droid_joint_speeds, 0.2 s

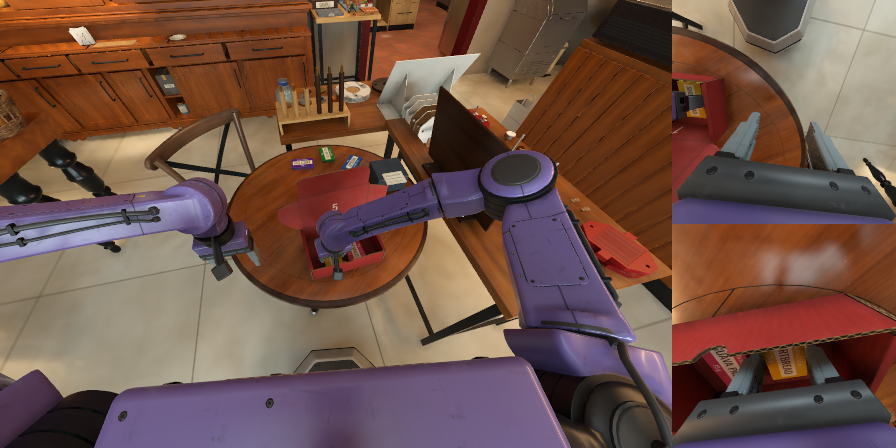R joints 100 16 56 105 -85 -64 97, 450 -14 20, 20 5 -98, -23 97 0, 54. L joints 136 58 45 134 -51 -86 98, 369 205 172, 0 0 -100, -15 99 0, 66. Torso joints 719. Base. Head -4 55. Camera 122 -5 659, 57 -4 -82, -7 -100 0

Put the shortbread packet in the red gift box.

[-0.01, 0.00, 0.00, -0.01, 0.00, 0.00, 0.00, 0.29, 0.00, 0.00, 0.00, 0.00, 0.00, 0.00, 0.00, 0.30, 0.000, 0.000, 0.000, 0.00, 0.00, 0.00]
